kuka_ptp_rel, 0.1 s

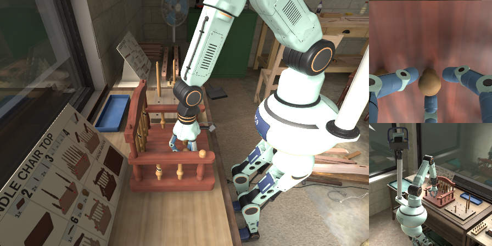R joints -19 39 115 -6 21 -36, 407 148 71, 0 0 -100, 50 87 0, 37, tips 0 -27 147, 23 13 146, -23 13 147. Torso joints 301. Base. Camera 439 707 633, -3 -79 -61, -100 3 1

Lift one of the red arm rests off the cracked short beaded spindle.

PTP_REL {A1 -0.03, A2 -1.15, A3 0.31, A4 0.19, A5 0.82, A6 -0.17}
GRIP(51.9)
SET_thumb({thumb_x 0.0, thumb_y -12.3, thumb_z -0.1})
SET_index({index_x 10.3, index_y 6.1, index_z 0.0})
SET_middle({middle_x -10.4, middle_y 5.5, middle_z 0.0})
